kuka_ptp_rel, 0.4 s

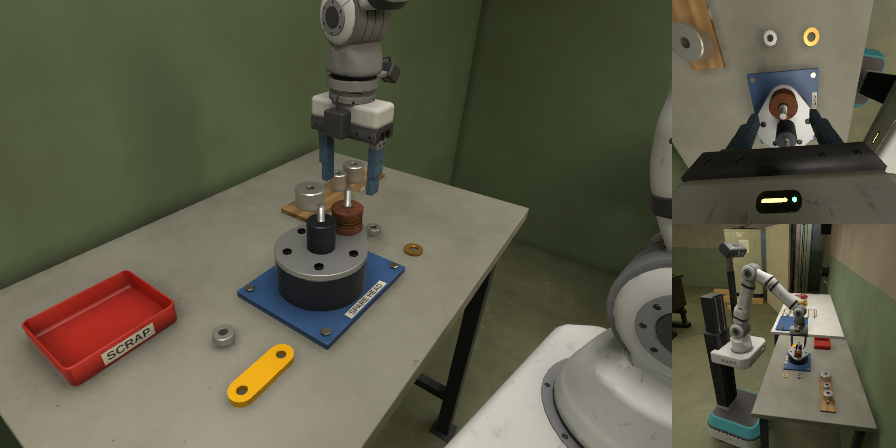R joints 0 11 118 -1 50 78, 485 -1 170, 1 -1 -100, -98 -21 0, 72. Torso joints 462. Base. Camera 73 395 432, 64 -57 -52, -66 -75 2

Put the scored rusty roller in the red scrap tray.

PTP_REL {A1 -0.07, A2 3.87, A3 2.73, A4 0.26, A5 -6.54, A6 -0.10}
GRIP(64.1)
